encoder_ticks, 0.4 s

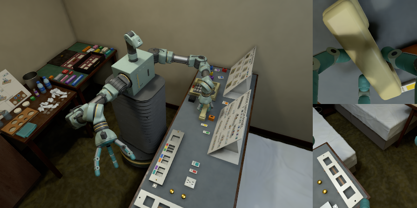R joints 153 82 -113 88 -142 91 -58, 485 -683 437, 76 -43 -49, -64 -63 -44, 142, tips 0 -82 147, 71 41 147, -71 41 147. L joints 83 28 -84 90 -133 112 36, 537 133 44, 0 0 -100, 98 20 0, 46, tips 0 34 146, 25 -16 145, -25 -16 145. Torso joints 290. Base. Camera 876 -893 1182, -42 56 -71, 83 56 -6
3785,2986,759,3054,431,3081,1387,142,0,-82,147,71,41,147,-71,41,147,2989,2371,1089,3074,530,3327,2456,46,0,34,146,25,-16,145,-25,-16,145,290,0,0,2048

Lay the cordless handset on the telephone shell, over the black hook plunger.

3785,2986,759,3055,431,3081,1387,142,0,-82,147,71,41,147,-71,41,147,3032,2372,1089,3078,552,3357,2433,29,0,24,143,19,-10,143,-18,-10,143,290,0,0,2048
